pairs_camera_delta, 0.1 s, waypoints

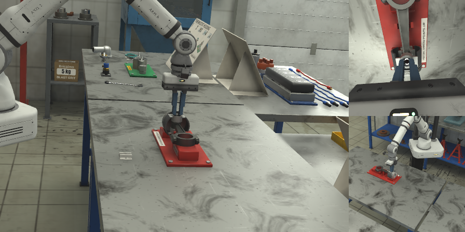R 10 -17 1755, -9 95 29, -98 -3 -20, 11. Base. Camera 584, 9 -95 -29

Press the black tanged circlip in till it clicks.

position x=+0 y=-1 z=-1 rotation rx=-0.1 ry=+0.0 rz=+0.0 grip=+15 | base forward=+0 left=+0 turn_left=+0.0
